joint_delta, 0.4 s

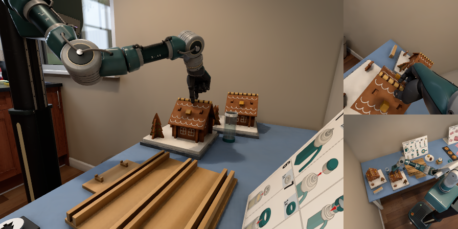R joints 42 11 -34 74 54 -76 -41, 601 31 179, 1 0 -100, 32 95 0, 11, tips 15 28 125, 15 65 126, 7 44 72, -10 41 64, -22 40 58. Torso joints 844. Base. Camera 604 -718 308, -12 96 -25, 99 13 2

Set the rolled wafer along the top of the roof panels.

R506501501508502490508501t500500500i500499500m500500502r500499501l500499502 B500500500
